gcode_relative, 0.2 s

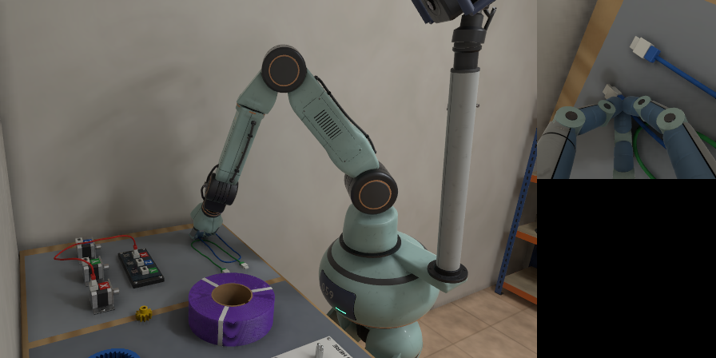R 296 -354 14, 1 -62 -78, 0 78 -62, 1, tips 0 -12 148, 7 -1 147, -7 -1 147. Base. Camera 717 724 552, -50 -82 -29, -86 51 6

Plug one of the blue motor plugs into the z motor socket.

G91 G1 X-0.2 Y0.3 Z2.4 A0.0 B0.0 C0.0 S0.0
M100 (thumb) 0.0 6.9 -2.9
M100 (index) -5.7 -3.3 -4.3
M100 (middle) 5.7 -2.9 -4.2
